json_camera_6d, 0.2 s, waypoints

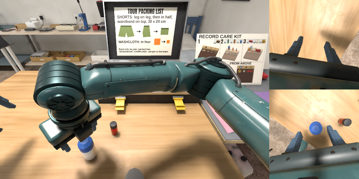R -152 132 331, -20 66 72, 65 -47 60, 69. L -381 79 338, 0 53 85, 0 85 -53, 60. Base. Head 0 38. Camera 1209, 0 -79 -62
{"right": {"position": [-0.152, 0.132, 0.331], "rotation": [-0.738, -0.586, 0.335, 0.645, -0.468, 0.604], "gripper": 0.069}, "left": {"position": [-0.381, 0.079, 0.338], "rotation": [1.000, -0.006, -0.002, 0.004, 0.846, -0.534], "gripper": 0.060}, "base": [0.000, 0.000, 0.000], "head": [0.000, 0.663]}

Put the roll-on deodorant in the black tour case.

{"right": {"position": [-0.153, 0.140, 0.343], "rotation": [-0.738, -0.586, 0.335, 0.646, -0.468, 0.604], "gripper": 0.065}, "left": {"position": [-0.381, 0.079, 0.338], "rotation": [1.000, -0.006, -0.002, 0.004, 0.846, -0.534], "gripper": 0.060}, "base": [0.000, 0.000, 0.000], "head": [0.002, 0.662]}
